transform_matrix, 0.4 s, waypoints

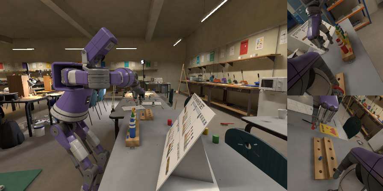R 444 26 978, -1 -3 -100, 37 93 -4, 16, tips 15 26 124, 15 68 125, 6 45 72, -10 40 66. L 366 214 984, 3 -5 -100, -48 88 -5, 1, tips 15 -34 125, 16 -57 126, 7 -44 66, -10 -42 59. Base. Camera 642 -903 1181, -17 97 -15, 99 17 -1
right matrix: -0.928 0.373 -0.012 0.444 0.373 0.927 -0.033 0.026 -0.002 -0.035 -0.999 0.978; gripper: 0.016; thumb: 0.015 0.026 0.124; index: 0.015 0.068 0.125; middle: 0.006 0.045 0.072; ring: -0.010 0.040 0.066
left matrix: -0.880 -0.475 0.027 0.366 -0.476 0.878 -0.047 0.214 -0.002 -0.054 -0.999 0.984; gripper: 0.001; thumb: 0.015 -0.034 0.125; index: 0.016 -0.057 0.126; middle: 0.007 -0.044 0.066; ring: -0.010 -0.042 0.059
base: 0.000 0.000 0.000

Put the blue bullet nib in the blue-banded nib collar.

right matrix: -0.928 0.373 -0.002 0.449 0.373 0.928 -0.007 0.168 -0.001 -0.008 -1.000 0.890; gripper: 0.015; middle: 0.006 0.044 0.074; ring: -0.010 0.040 0.065
left matrix: -0.879 -0.475 0.026 0.366 -0.476 0.878 -0.049 0.214 0.000 -0.056 -0.998 0.984; gripper: 0.000; thumb: 0.016 -0.042 0.123; index: 0.017 -0.049 0.124; middle: 0.007 -0.044 0.067
